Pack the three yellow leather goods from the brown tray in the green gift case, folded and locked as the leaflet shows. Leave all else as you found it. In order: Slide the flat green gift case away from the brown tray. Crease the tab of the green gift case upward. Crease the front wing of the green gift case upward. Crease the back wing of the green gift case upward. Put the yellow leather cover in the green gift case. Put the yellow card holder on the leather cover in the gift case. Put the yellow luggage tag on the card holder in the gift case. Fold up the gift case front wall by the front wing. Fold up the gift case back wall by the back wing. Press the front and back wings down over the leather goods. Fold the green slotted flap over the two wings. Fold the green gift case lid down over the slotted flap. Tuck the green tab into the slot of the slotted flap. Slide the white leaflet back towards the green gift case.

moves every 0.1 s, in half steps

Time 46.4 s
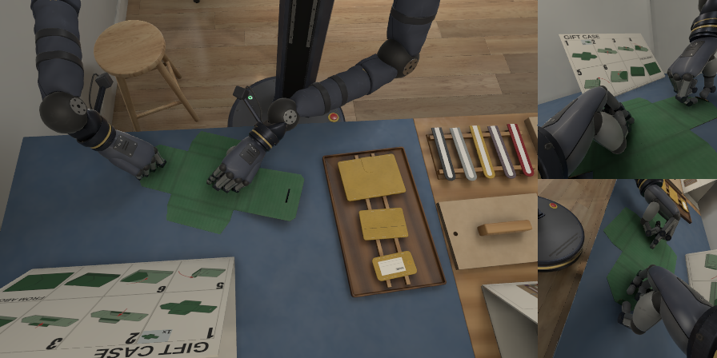C569 R428675326482598504595519475006t517531606i518561607m507543570r490540562l479539557e399608402 L469673315435571475525551582000t521456580i517452625m506457574r490460566l478461560e578650384

R494494500498500493500i499504501r500501503l500500502
R490486502497500486500i499503501m500500502r500500502l500500502
R487480502497500486500
R487482502497500486500i500499500
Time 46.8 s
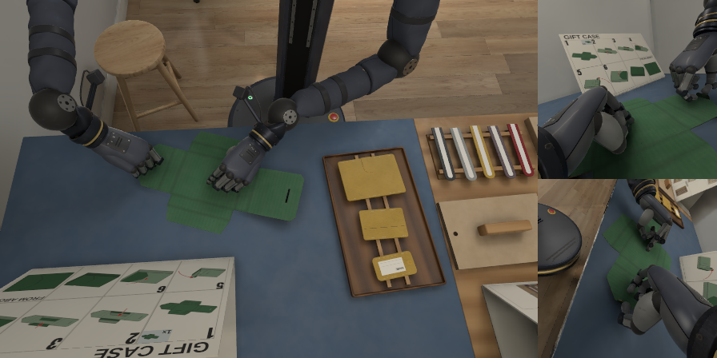C569 R427672327489599502596511475009t517530606i517565608m507543574r490540566l478539560e398608404 L469673315435572475525551582000t521456580i517452624m506457574r490460566l478461560e578650384

R492490500498500490500i500499500 Li500505498
hold
R500500497
hold
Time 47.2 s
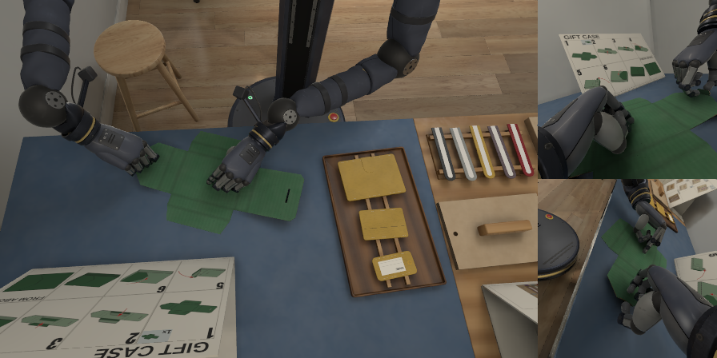C569 R426671327493600501597507475009t517530607i518564608m507543574r490540566l478539560e398608405 L469673315435571475525551582000t521456580i517452625m506457574r490460566l478461560e578650384

hold
hold
hold
R500500500
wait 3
